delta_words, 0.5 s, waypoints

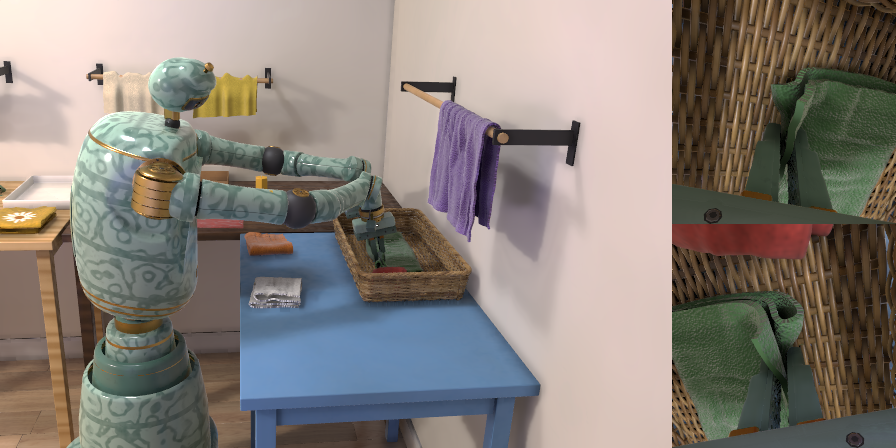R 148 670 1657, 21 98 4, -97 22 -14, 7. L 124 672 1845, 22 98 3, 97 -22 14, 8. Base. Camera 715, 1 33 94, 100 -4 0

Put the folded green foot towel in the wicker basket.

R left 3 down 4 tipleft 2 close 1 L left 3 down 4 near 1 tipnear 1 tipleft 2 close 1 B500500500
